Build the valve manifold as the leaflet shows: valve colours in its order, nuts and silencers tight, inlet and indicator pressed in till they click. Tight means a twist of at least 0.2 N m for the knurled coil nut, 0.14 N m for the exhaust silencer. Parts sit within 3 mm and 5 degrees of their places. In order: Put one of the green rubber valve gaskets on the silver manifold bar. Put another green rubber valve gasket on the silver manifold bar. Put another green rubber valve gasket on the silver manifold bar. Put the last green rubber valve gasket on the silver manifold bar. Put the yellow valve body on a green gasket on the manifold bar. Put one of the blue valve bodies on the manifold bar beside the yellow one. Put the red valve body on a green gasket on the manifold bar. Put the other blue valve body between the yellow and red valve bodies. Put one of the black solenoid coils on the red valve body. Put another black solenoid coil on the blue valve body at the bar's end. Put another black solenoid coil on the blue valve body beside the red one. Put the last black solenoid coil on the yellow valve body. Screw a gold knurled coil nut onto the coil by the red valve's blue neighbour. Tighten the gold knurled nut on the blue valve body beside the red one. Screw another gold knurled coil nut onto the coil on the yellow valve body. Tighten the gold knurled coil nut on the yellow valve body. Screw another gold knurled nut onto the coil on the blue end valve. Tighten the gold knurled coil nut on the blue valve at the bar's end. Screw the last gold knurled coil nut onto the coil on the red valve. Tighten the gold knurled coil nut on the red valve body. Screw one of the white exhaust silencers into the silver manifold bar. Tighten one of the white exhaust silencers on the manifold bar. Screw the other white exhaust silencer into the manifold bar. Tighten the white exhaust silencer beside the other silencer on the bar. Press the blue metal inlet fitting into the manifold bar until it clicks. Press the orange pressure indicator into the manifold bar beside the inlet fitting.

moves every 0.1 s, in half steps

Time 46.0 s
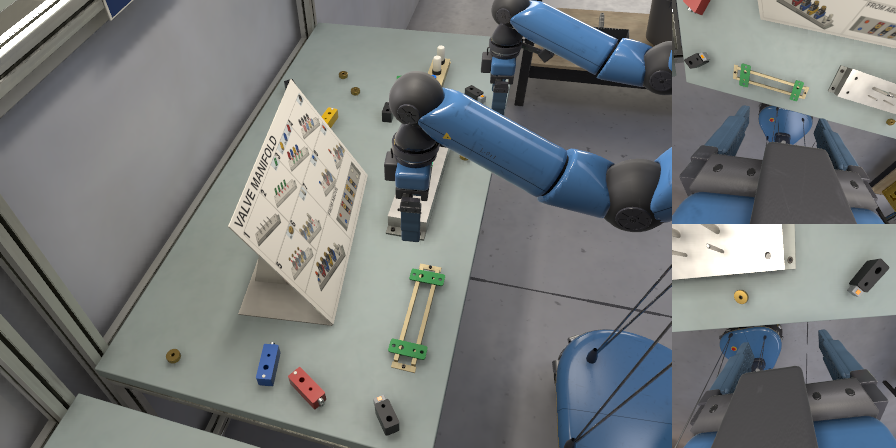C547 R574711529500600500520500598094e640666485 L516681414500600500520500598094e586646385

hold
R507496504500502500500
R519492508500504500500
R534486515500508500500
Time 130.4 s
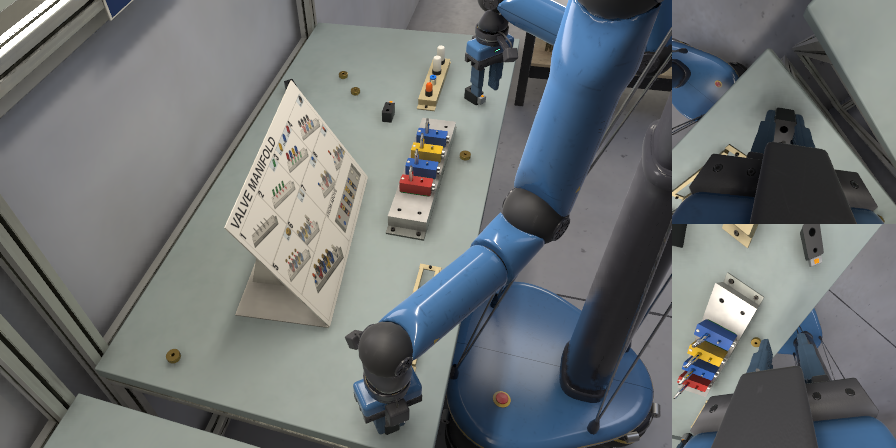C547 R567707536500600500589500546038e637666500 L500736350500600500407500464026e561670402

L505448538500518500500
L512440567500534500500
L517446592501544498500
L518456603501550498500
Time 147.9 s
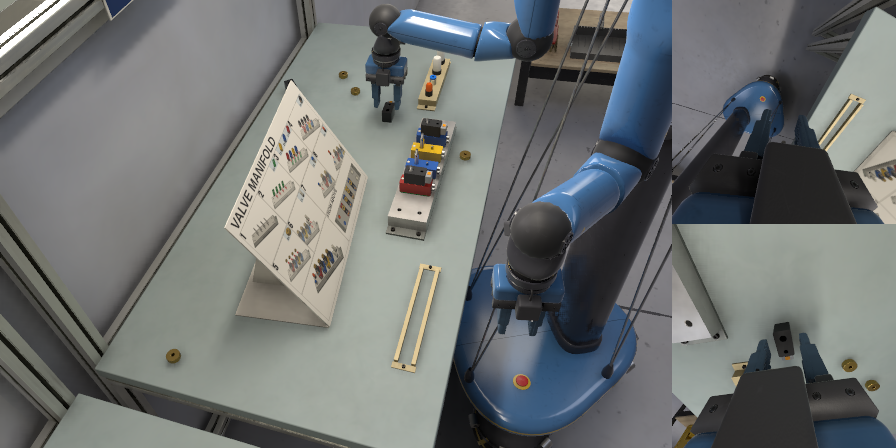C547 R511729558500600500404500528043e587671531 L553707374500600500401500512036e604671431

R501520498501500498500
R501530498
R500536500
R502528501
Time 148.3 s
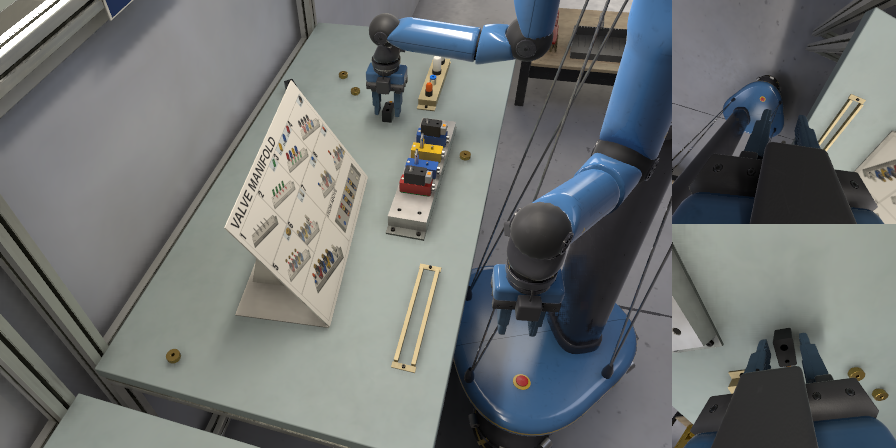C547 R512735558500600500404500528043e587671531 L553707374500600500401500512036e604671431

R500516500500500500460
R500508500500500500460
R500502500500500500460
hold
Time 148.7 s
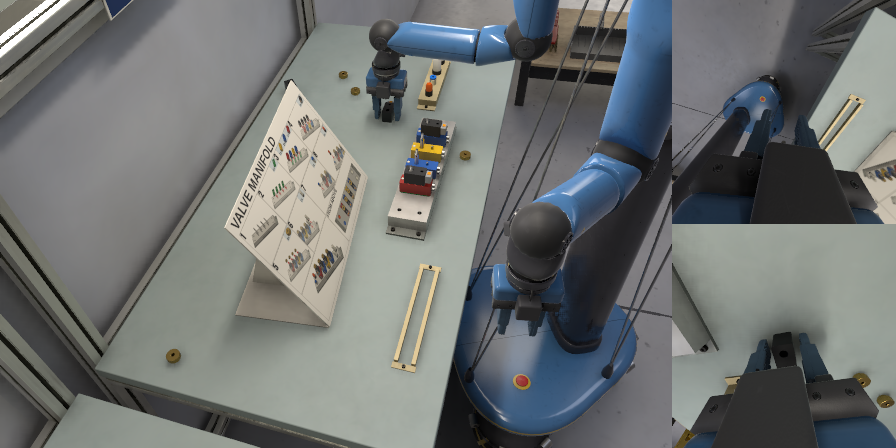C547 R512738558500600500404500528039e586671531 L553707374500600500401500512036e604671431

R500498500500500500461
hold
R500498500
R501480498
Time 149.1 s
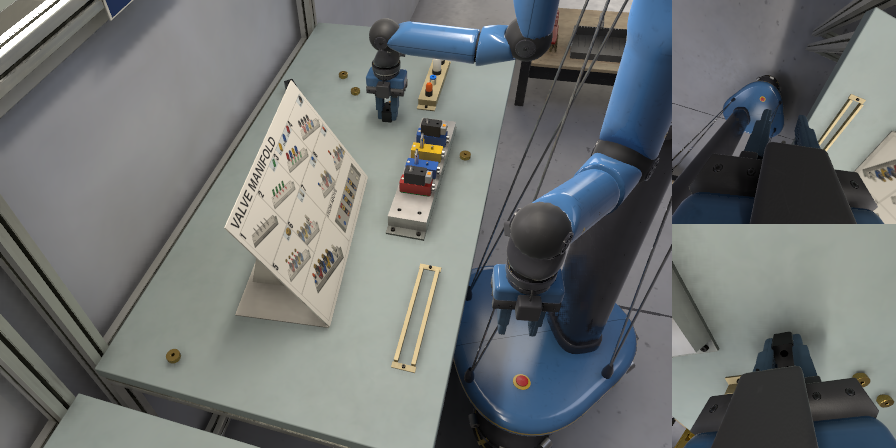C547 R512737558500600500404500528026e586671531 L553707374500600500401500512036e604671431

R502456494500504500500
R505430475500518500500
R510412451500536500500
R516416425500552500500
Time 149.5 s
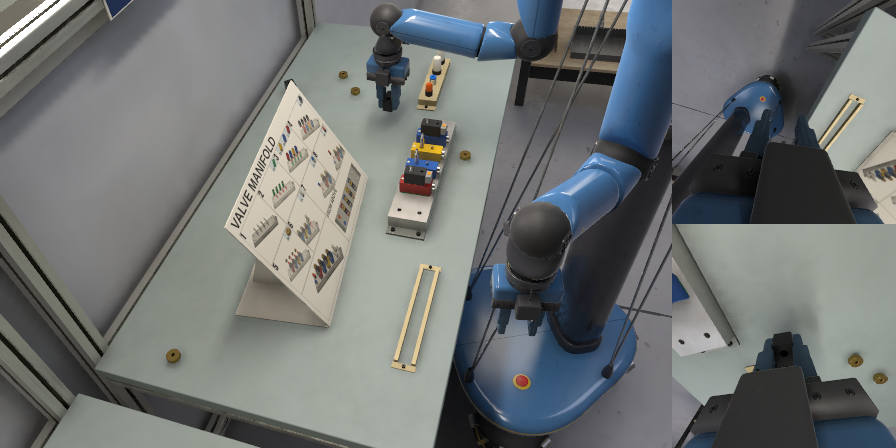C547 R513724552500600501409500541026e589671530 L553707374500600500401500512036e604671431

R518432406500566500500
R520448397500572500500
R522460396497574500500
R520468394497576500500
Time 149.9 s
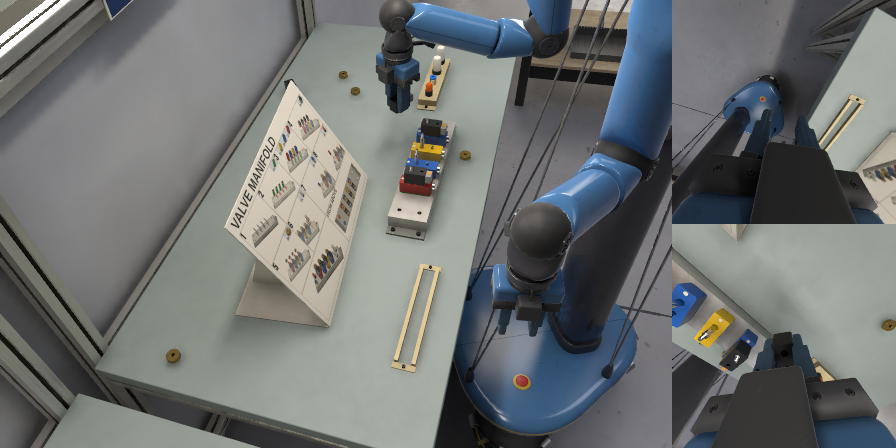C547 R517711531500600501442499581026e595671532 L553707374500600500401500512036e604671431

R522476396498576499500
R522480396498576499500
R522484396497576500500
R520492404497568500500
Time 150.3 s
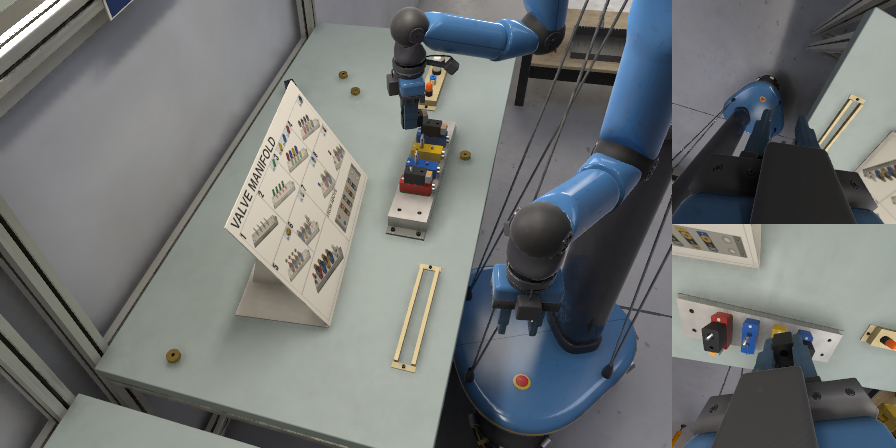C547 R522707508500600501496499600026e593671535 L553707374500600500401500512036e604671431

R516500415498560499500
R511510436498546499500
R507518464497526500500
R503516484497512500500
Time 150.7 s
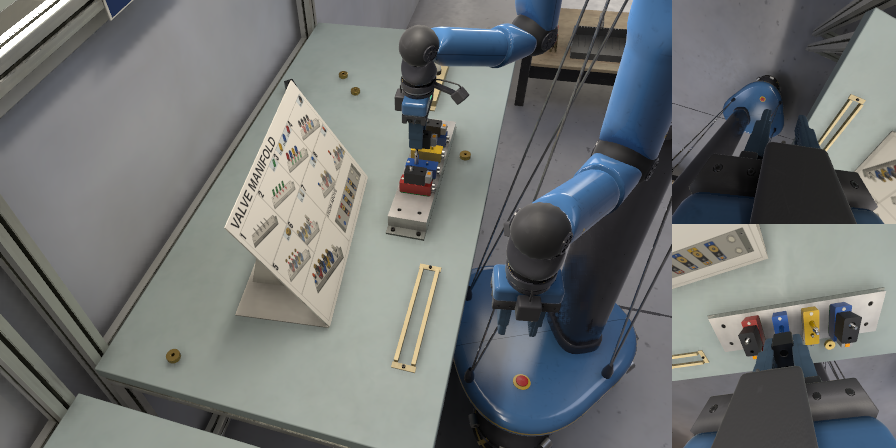C547 R525709494500600500529500596026e590671535 L553707374500600500401500512036e604671431

R502508494500504500500
hold
R500498500
hold
hold
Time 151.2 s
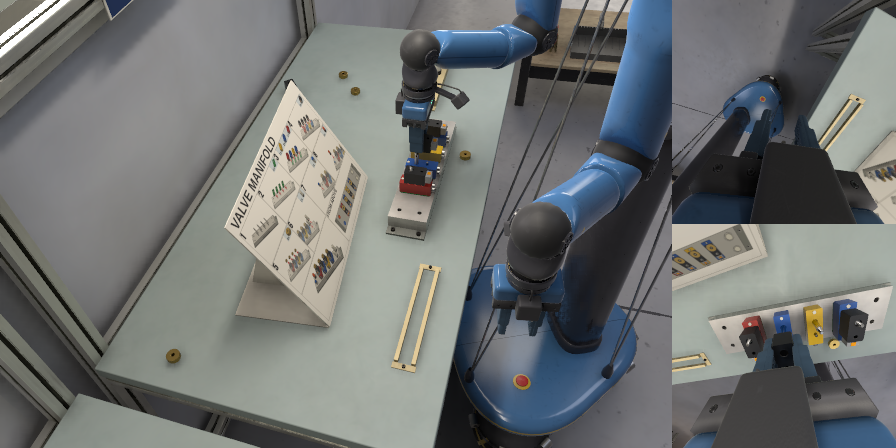C547 R525710494500600500530500595026e590671535 L553707374500600500401500512036e604671431

R500506500
R500514500
R502516501499500502500
R502516501
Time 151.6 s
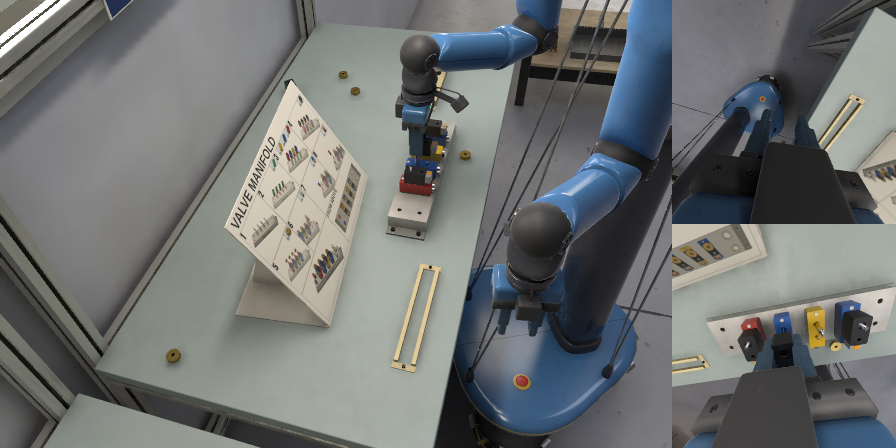C547 R525712494500600500530500595026e591671536 L553707374500600500401500512036e604671431

R500514500
R501510498
R501514498
R500524500
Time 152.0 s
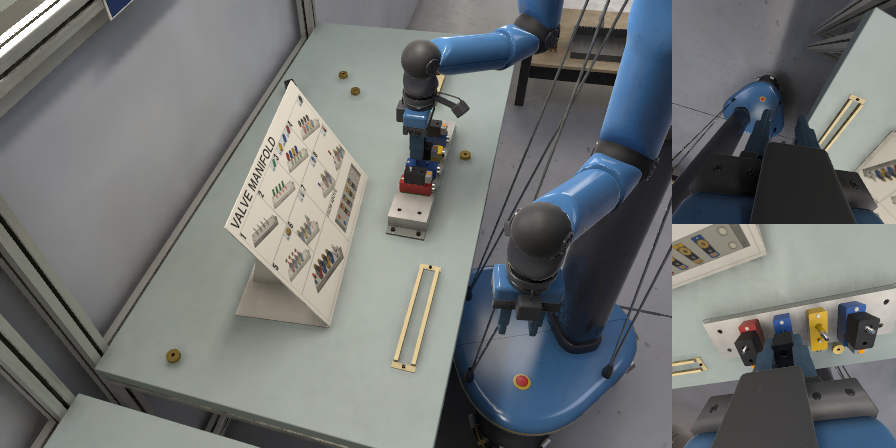C547 R525716494499600500530500595026e591671536 L553707374500600500401500512036e604671431

R499524502
R499520502
R500516500
R500510500
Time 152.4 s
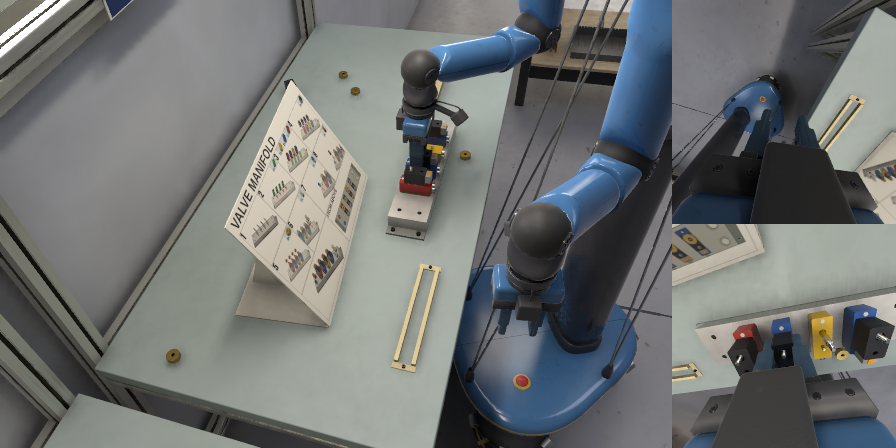C547 R525721494500600500530500595026e592671537 L553707374500600500401500512036e604671431

R500506500
hold
hold
R500502500500500500510
hold
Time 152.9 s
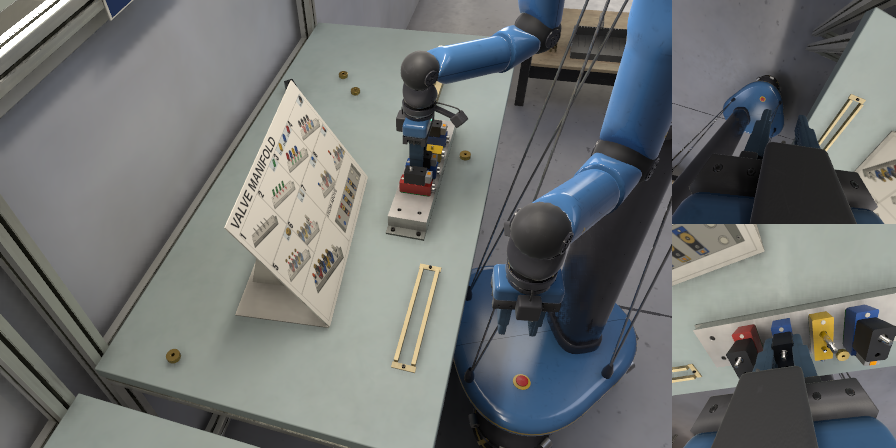C547 R525721494500600500530500595026e592671537 L553707374500600500401500512036e604671431

hold
hold
hold
hold
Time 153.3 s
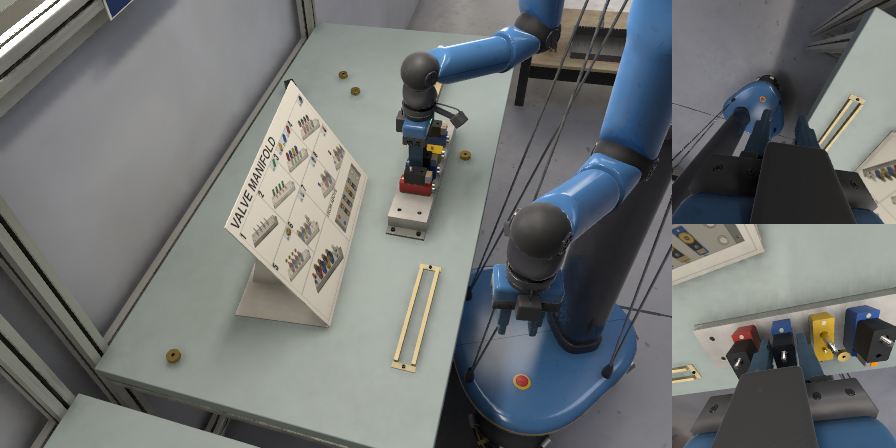C547 R525722494500600500530500595036e592671537 L553707374500600500401500512036e604671431

R500490500
R500474500
R496464502
R492464504500502500500
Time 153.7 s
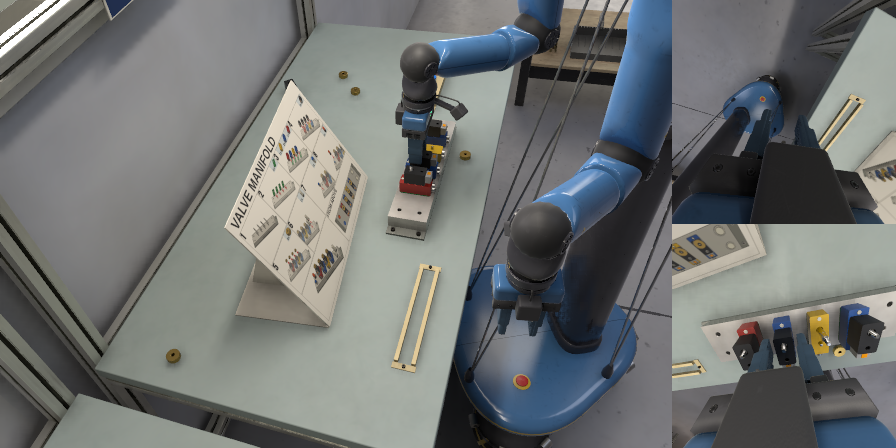C547 R524716494500600500531500595036e592671536 L553707374500600500401500512036e604671431

R471472513500506500507
R438478524500512500500
R414482538501516498500
R402486546501518498500
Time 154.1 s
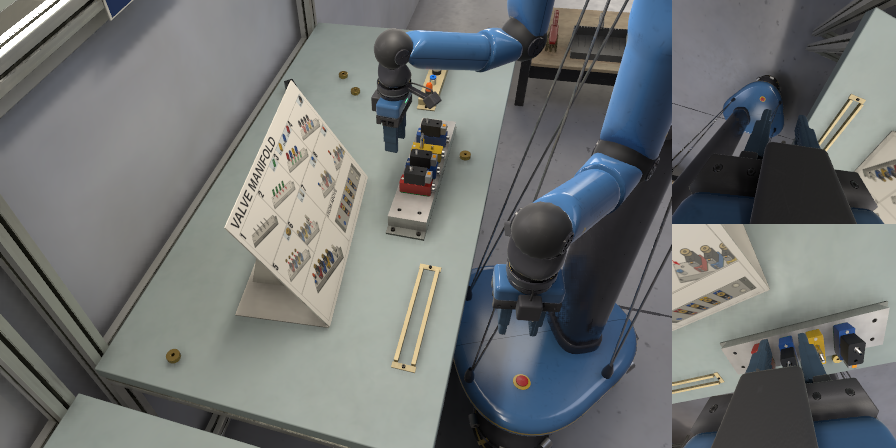C547 R510711500500600500540500592043e583671531 L553707374500600500401500512036e604671431

R401488556502520501500
R407488565502522501500
R413488573502522501500
R416488579502522501500
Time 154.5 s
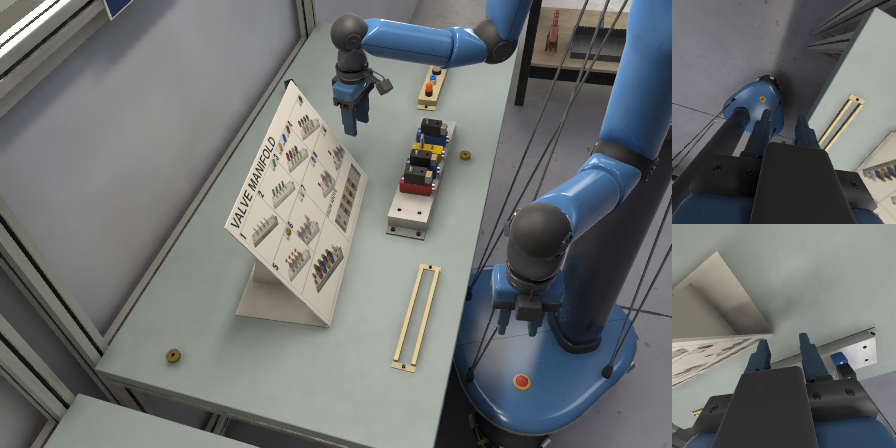C547 R490709515500600500554500584043e568670528 L553707374500600500401500512036e604671431

R419488581500522500500
R422486584500522500500
R424488585502522501500
R424488585502522501500
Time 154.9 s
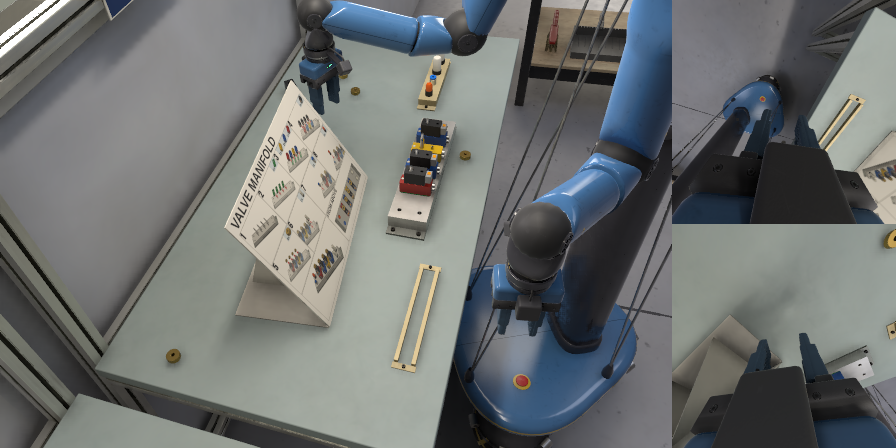C547 R472706533500600500567500574043e552666531 L553707374500600500401500512036e604671431

R424486588502522501500
R426486586502522501500
R429488589502522501500
R432488591502522501500
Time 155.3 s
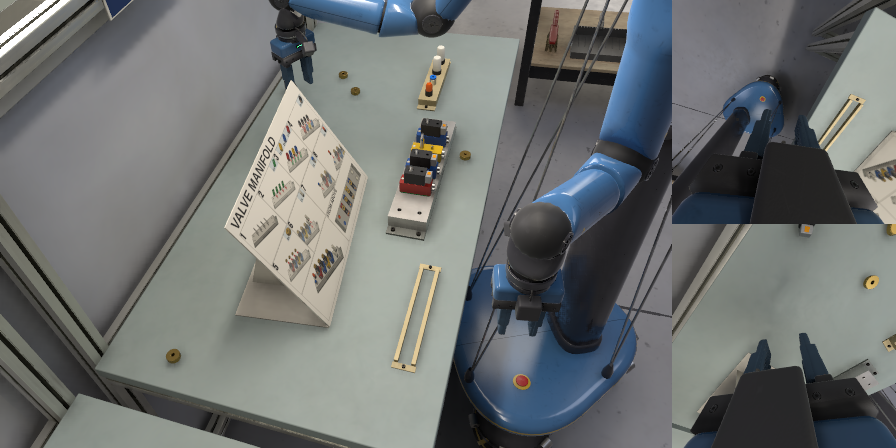C547 R456704553500600500579500561043e536657539 L553707374500600500401500512036e604671431

R441488596502522501500
R450486601500522500500
R461486606500522500500
R473488610502520501500
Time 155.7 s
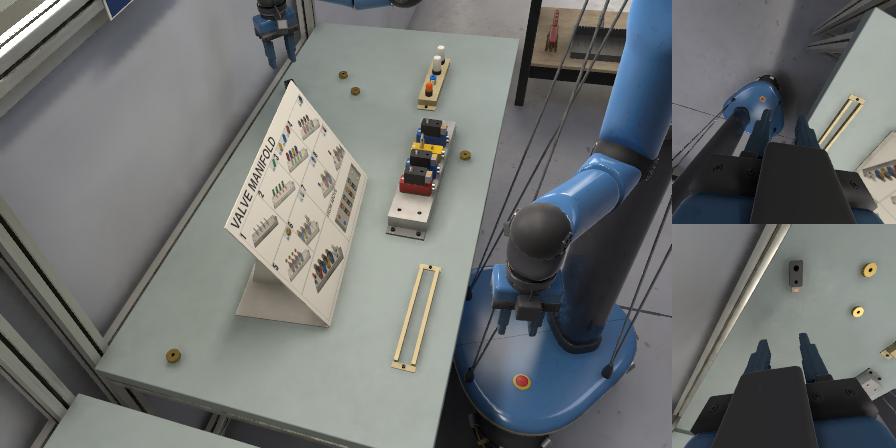C547 R447701572501600499587499549043e523645550 L553707374500600500401500512036e604671431

R485490605502518501500
R494490594502516501500
R501492574502512501500
R503494549
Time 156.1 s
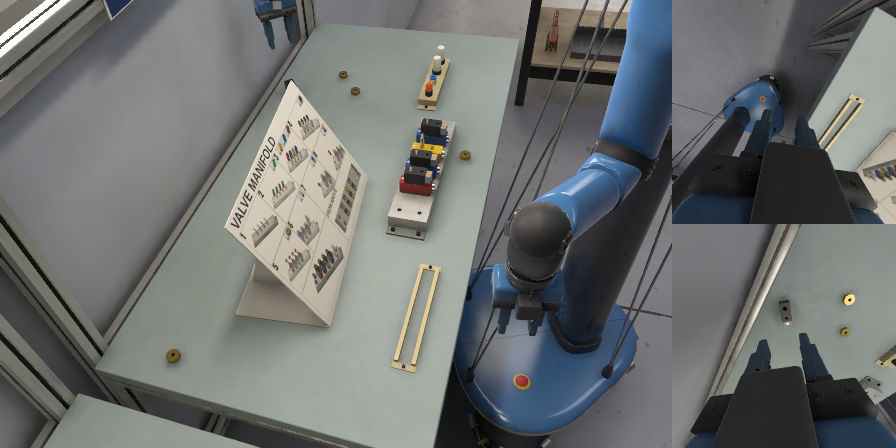C547 R445699594501600500593500538043e518635561 L553707374500600500401500512036e604671431

R502498525502502501500
R501498508
R502500501500502500500
hold
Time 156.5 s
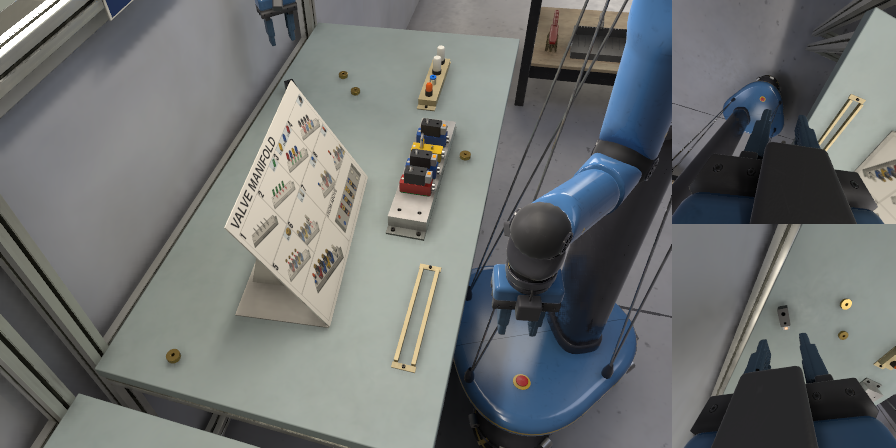C547 R445699596500600500593500537043e517634563 L553707374500600500401500512036e604671431

hold
R500502500 L502502501
R500512500e500514500 L502514501e502514501
R498526499e500532500 L500528500e500530500
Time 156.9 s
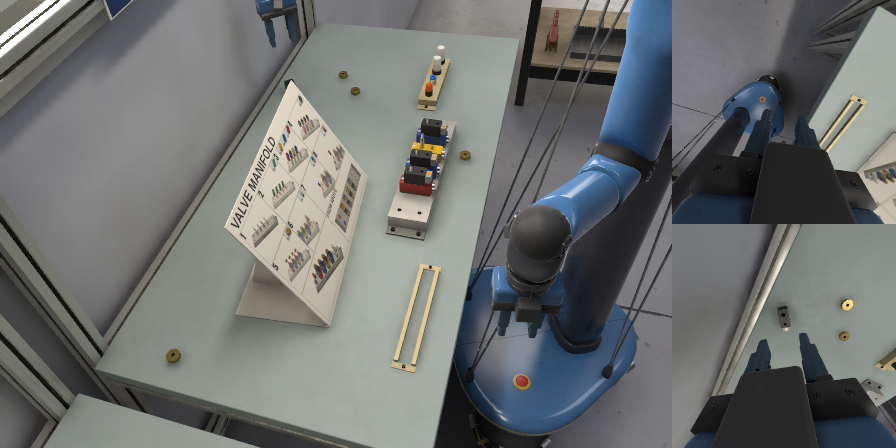C547 R445701596500600500593500537043e517635563 L553709374500600500401500512036e604672431

R500540497e500542500 L500540500e500542500
R498550499e500542500 L498548499e502542501
R500554500e500540500 L500552500e503542503
R502544501e500542500 L502546501e502540501
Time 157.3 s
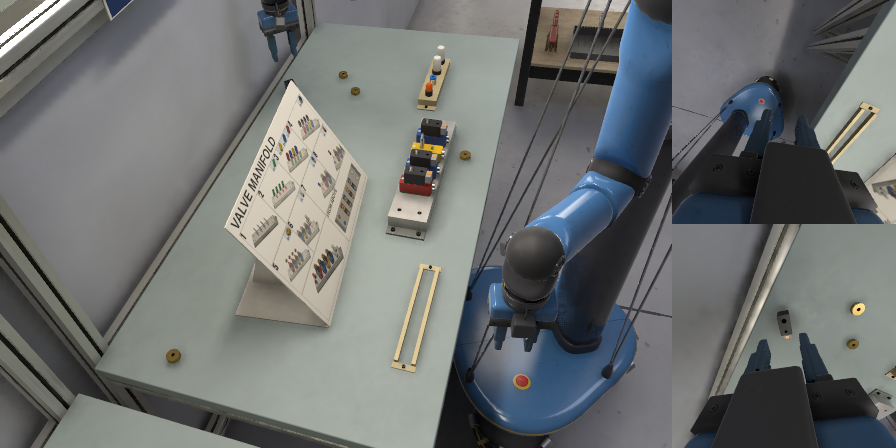C547 R445712596500600500593500537043e517644563 L553720374500600500401500512036e604681432

R502538501e502542501 L503538500e502540501
R500540500e500540500 L501538498e500540500
R501540498e500542500 L500540500e500540500
R500538500e500542500 L500540500e500540500
